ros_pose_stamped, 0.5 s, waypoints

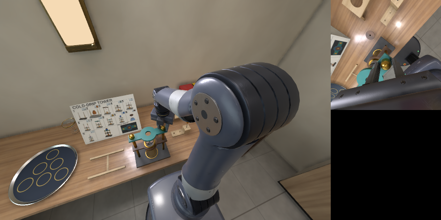R 373 24 280, 0 1 -100, -58 -82 0, 36. Base. Camera 17 128 803, 66 -22 -72, -31 -95 0
pose: {position: {x: 0.3733, y: 0.0243, z: 0.2798}, orientation: {x: -0.953, y: 0.302, z: 0.003, w: 0.003}}
gripper: {position: 0.0357}
base: {forward: 0.0000, left: 0.0000, turn_left: 0.000}

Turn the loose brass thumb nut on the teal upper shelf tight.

pose: {position: {x: 0.3736, y: 0.0249, z: 0.2795}, orientation: {x: -0.954, y: 0.301, z: 0.002, w: 0.002}}
gripper: {position: 0.0147}
base: {forward: -0.0001, left: 0.0000, turn_left: 0.000}
